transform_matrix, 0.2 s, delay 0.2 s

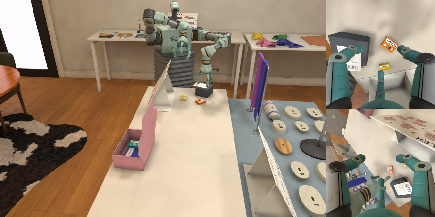R 483 -101 349, 62 -30 -72, -65 31 -70, 80, tips 0 -48 147, 41 24 146, -41 24 147. L 577 56 148, 5 -3 -100, 99 -12 5, 86, tips 0 51 147, 44 -26 147, -44 -25 147. Base. Camera 2232 -765 942, -84 25 -48, 29 96 -2
right matrix: -0.438 -0.646 0.625 0.483 -0.899 0.314 -0.304 -0.101 0.000 -0.695 -0.719 0.349; gripper: 0.080; thumb: 0.000 -0.048 0.147; index: 0.041 0.024 0.146; middle: -0.041 0.024 0.147
left matrix: 0.122 0.991 0.048 0.577 0.992 -0.121 -0.034 0.056 -0.028 0.052 -0.998 0.148; gripper: 0.086; thumb: 0.000 0.051 0.147; index: 0.044 -0.026 0.147; middle: -0.044 -0.025 0.147
base: 0.000 0.000 0.000

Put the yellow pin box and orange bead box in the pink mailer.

right matrix: -0.437 -0.647 0.624 0.483 -0.899 0.313 -0.305 -0.102 0.002 -0.695 -0.719 0.349; thumb: 0.000 -0.049 0.147; index: 0.042 0.024 0.146; middle: -0.042 0.024 0.147
left matrix: 0.221 0.975 -0.004 0.589 0.975 -0.221 0.000 0.045 -0.001 -0.004 -1.000 0.076; thumb: 0.000 0.051 0.146; index: 0.045 -0.026 0.147; middle: -0.045 -0.025 0.147
